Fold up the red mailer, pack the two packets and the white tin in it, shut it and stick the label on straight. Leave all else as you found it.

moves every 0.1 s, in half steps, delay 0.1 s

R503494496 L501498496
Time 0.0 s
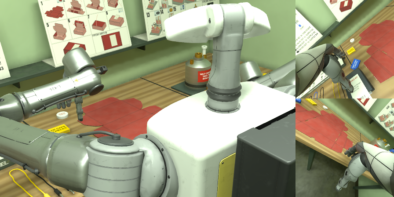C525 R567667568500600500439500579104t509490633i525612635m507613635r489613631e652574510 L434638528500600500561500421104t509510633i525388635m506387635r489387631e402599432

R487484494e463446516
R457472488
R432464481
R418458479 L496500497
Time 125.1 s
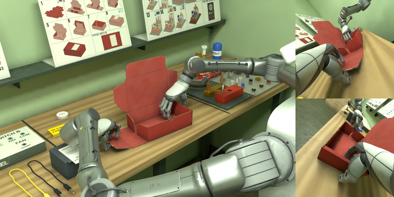C525 R527684605502600502415503447059t512513634i524590635m507588635r488589631e632633605 L464685552524589538452545424016t516472622i517426623m506453580r489456571e470659435

L508498503503500497500t500493498i501506498m500500497r500500497
L507496501504500499500t500494499i500505499m500500497r500500497
Ri502502500m499506501 L504496501t499499500i499501500m500500497r500500497
L504498501501500499500t499498500i500501500m500500497r500500497
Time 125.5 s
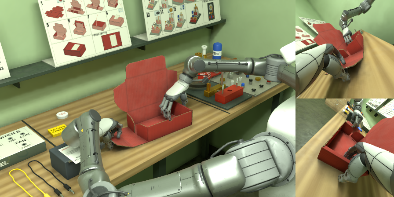C525 R527684605502600502415502448060t512513634i524590636m507589636r488589631e632633605 L467684553526587541453549426004t518463620i519435621m507453575r489456567e471661435

L503498500t499498499i500501499m500500497r500499497
Lt500493499i501506499m500500497r500499497
L501498499t500494499m500500497r500499497
Ri502501500m499505501 L501500499t500494499m500499497r500499498
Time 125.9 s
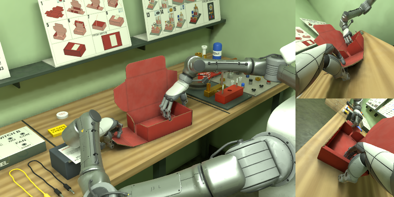C525 R527684605502600502415502448060t512513634i525590635m507589635r488589631e632633605 L467684553526587542453550427000t518461620i519437620m507453571r489455563e471661434

Lt500494499i501505499r500499498
L500500497t500494498i501506498m500499499r500499499
Rm499504502 L503486500t500493498i501507498r500499499
L511464506t500493498
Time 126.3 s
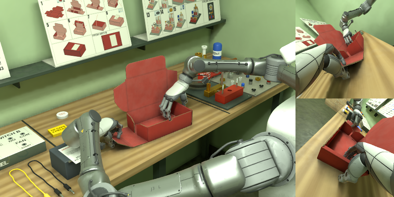C525 R527685605502600502415502448060t512513634i525590635m506590635r488589631e632633605 L467684552527587542454550427000t518459621i520438622m507452568r489454560e471661434

Rm499503502 L521446513499500501500t500493498i501508497e487466513
Ri501501501 L531438523493500504500t500493498
Ri501501501 L544438533483500511500t501491497
L556442540472500517500t501490496
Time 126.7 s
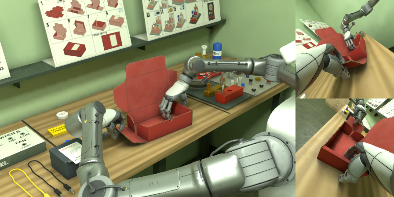C525 R527684605502600502415503448060t512513634i525589635m506589635r488589631e632633605 L471674555525588540453547426000t518459622i520443621m507451567r489454560e469655436

L565452549462500524500t501490496i500502499
Rm500504501 L572468553455500528500t501489496i500502500
L570484551455500528500t501488495i500501500
L565500549457500525500t502487495
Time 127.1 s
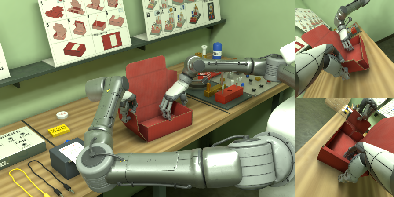C525 R527684605502600502415503448059t512513634i525589636m506589635r488589631e632633605 L482663563509598515447518417000t517462623i520445620m507451567r489454560e467637451

L548508537467498518500t502486494
L522512517483498508500
Ri501500500m500502501
Li500501500
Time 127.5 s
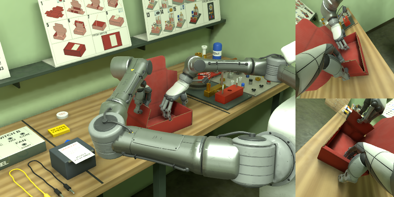C525 R527684605502600502415502448061t512513634i525590636m506591635r488589631e632633605 L492662570494600493446491416000t517463624i520444621m507451568r489453560e472627468

Rm501501501
Lt502487495i500501500
Ri501500500 L478512483513498487500t501495498
L452512463533498476500t500501500i500500499
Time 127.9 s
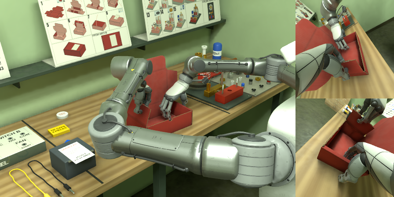C525 R527684605502600502415502448060t512513634i525590635m506590635r488589631e632633605 L492662570494600494446491417000t517463624i520444622m507451568r489453560e472627468

Rm500500502 L433518449543498469500i500499499
L430522446543498469500t500501500i500499500e484574395
Ri500500501 L435506451534498475500t500501500i500498500e492552418
L442482459524500485500t500503500i500497500e496526445
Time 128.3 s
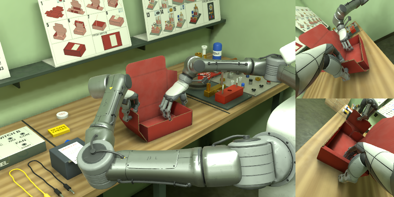C525 R527685605502600502415502448059t512513634i525589635m507589635r488589631e632633605 L480664562513597521448524418001t517464623i520443621m507451568r489454560e467640448

L448460467511506492500t499505500i499493501m500500502r500501502
L452446474503516497500t499507499i498489502m500500504r500501506
L453440481499530499500t499506499i498488502m500500506r500501507
L455438486499544499500i499491501m500500506r500501506
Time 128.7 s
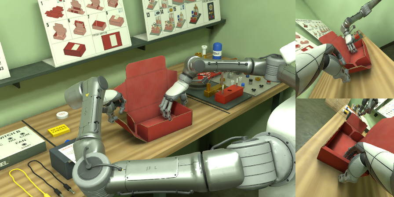C525 R527684605502600502415502448059t512513634i525589636m506589636r488589631e632633605 L469656554521593531446537425010t516469623i519435622m507452570r489455563e466641441

Rm501501501 L470456493499536499500m500500506r500501505
Lm500501505r500501504
Ri500501500 Lm500501504
L501500499499500501500
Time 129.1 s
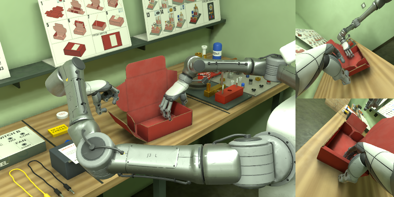C525 R527684605502600502415502448059t512513634i525589636m507589636r488589631e632633605 L462648552528592525431538438018t516473622i518427623m507452578r489456570e467634453

hold
Lt500501502i499497504m500500503
Lt498509508i500486510m499499518r500502510
Ri500501500 Lt495524512i502472512m498480541r499493537
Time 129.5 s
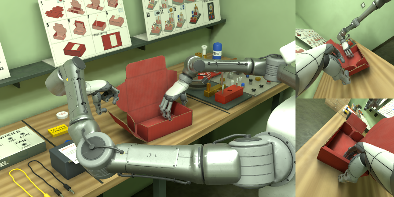C525 R527684605502600502415502448059t512513634i525589635m506589635r488589631e632633605 L462648552528593525431537438018t516473623i518425625m507453581r489456571e467633453

Lt494531508i504469506m499454548r498464555
Lt496526501i505480500m500444533r500435545
Lt498514498i505491498m502457511r501442519
Li504497500m501477501r501473502
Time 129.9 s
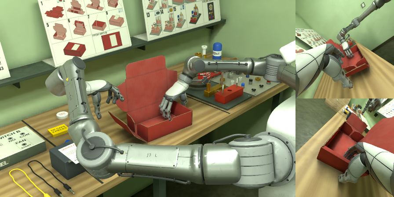C525 R527684605502600502415502448059t512513634i525589635m506589635r488589631e632633605 L462648552528593525431537438088t510504634i521391635m505410634r488421630e467633453

Lr500488498
Lm500497500
Lt501495501i500505501m500503500r500502499
Ri499501500 L500504500501502499500t501492501i500508501m500507500r500509500
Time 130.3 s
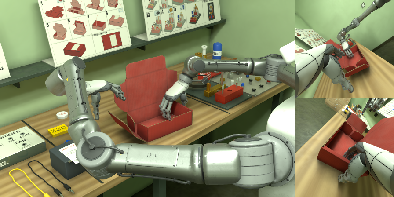C525 R527684605502600502415502448059t512513634i525589635m506589635r488589631e632633605 L462648552528593525431537438104t509510633i525388635m506387636r489388631e467633453

L499508499t502490500i500510500m500510500r500511500
L499510499501502499500t502490500i500510500m500510500r500510500
L497510500501502499500t502490500i500510500m500510500r500510500
Ri499502501 L497510500501502499500t502490500i500510500m500510500r500510500
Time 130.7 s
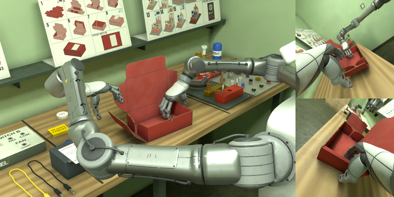C525 R527685605502600502415503448059t512513634i525589635m506589635r488589631e632633605 L462649552529592525430538440083t511498634i525400636m506398635r489400631e467634453

L499510499501504499500t502490500i500510500m500511500r500510500
L499510499503504497500t502490500i500510500m500511500r500511500
L496510499t502490500i500510500m500511500r500511500
L496510499500502497500t501491500i500505500m500510500r500505500
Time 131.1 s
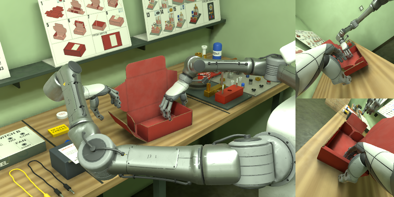C525 R527684605502600502415502448060t512513634i525589636m506589635r488589631e632633605 L461651552531591526429541442057t513485634i525413636m506412636r489414631e468636454

L497510500501502499500t500498500i500505500m500505500r500504500
Ri500502500 L499510499501502499500t500498500i500504500m500503500
Rm501501501 L499510499501502499500t500497499i500504499m500502499
L497510500501502499500t500501500i500501500m500501500
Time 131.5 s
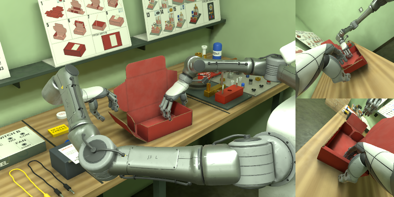C525 R527684605502600502415502448059t512513634i525589636m506589635r488589631e632633605 L461654551533591527429542443042t514479634i525421636m506421636r489421631e468637455

L497510500501502499500t500499500
L497512497500502497500t500493499i500504499m500502499
L497516497503502497500t500501500i500500499m501500500
L497518500503502497500t500501500i500499500
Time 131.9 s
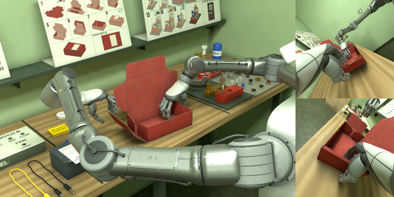C525 R527684605502600502415502448059t512513634i525589635m506589635r488589631e632633605 L460656551535590527429544445037t514476634i525424635m506422635r489421631e468638456

L497518500501502499500t500502501m500499501
L500518500501504499500
L501522501
L501530504
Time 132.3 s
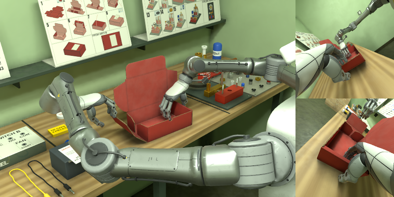C525 R527684605502600502415502448060t512513634i525589635m507589635r488589631e632633605 L459660551537589528429546447038t514476634i525422635m506422636r489422631e469640457

L506544506501500499500e506516509
L508568509e508526511
Rm501500501 L511580511500500497500
L520574520
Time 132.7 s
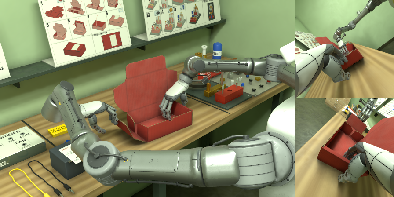C525 R527684605502600502415503448060t512513634i525589635m506589635r488589631e632633605 L460670552538588529429548448037t514476634i525422635m507423635r489422631e470644458

Ri500502501 L531554526500500500500m500499500
L545524534503500497500
L552496536506500494500
L553482537506500492500
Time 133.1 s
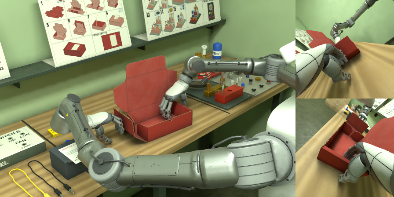C525 R527684605502600502415502448059t512513634i525589636m507589635r488589631e632633605 L466681557540587529430550449037t514476634i525422635m507423635r489422631e473651461

L549472533507500490500
L542464529507500490500m500498500e506500511
L534460526507500493500e503492511
L530460524507500490500
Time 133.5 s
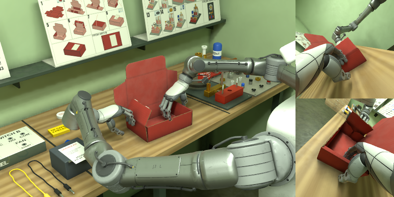C525 R527684605502600502415502448059t512513634i525589636m507589635r488589631e632633605 L477675565546582533434557451037t514476634i525422635m507424635r489422631e475654463

L531470523509500489500
Rm500501501 L535494524507500490500i500495501m500497501
L538518527500500500500i501493502m500497502
Ri501503500 L534524526484500521500i501493502m500499501
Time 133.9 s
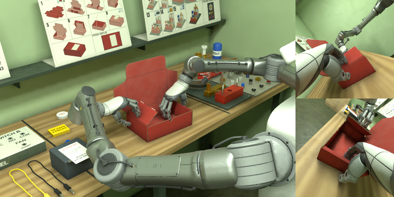C525 R527684605502600502415502448059t512513634i525589636m507588636r488589631e632633605 L483669570551577538438564455036t514476634i524427634m507422635r489422631e476655465

L527520519470498541500i500498500m500501500
L521518513466498548500
L515518510466500548500m500502500e497436531
L513520510466500548500i500501500m500502500
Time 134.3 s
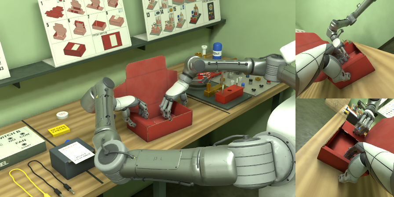C525 R527684605502600502415502448060t512513634i525589635m507589635r488589631e632633605 L488674574531592523426538445040t514477634i525421636m507421635r489422631e476648469

L508522506467500544500i500503500m499500500r500502500
L504522504474500534500t500496500i500502500m500501500r500505500
Rm499500501 L499522504483500525500t501485497i499507499m500504499
L491520506491502514500t501485497
